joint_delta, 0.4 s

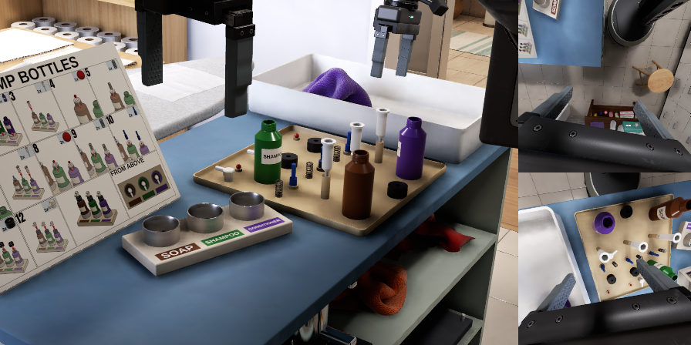R joints 58 86 -63 115 -78 6 132, 357 -497 190, 5 21 -98, 23 95 22, 110. L joints 146 52 -126 130 -78 31 -134, 389 359 405, 0 0 -100, -91 42 0, 110. Torso joints 878. Base. Camera 80 1046 650, 30 -86 -40, -94 -34 3

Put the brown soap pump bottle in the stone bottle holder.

R775437230476472487475500 L505498496499501503499500 T498 B500500500
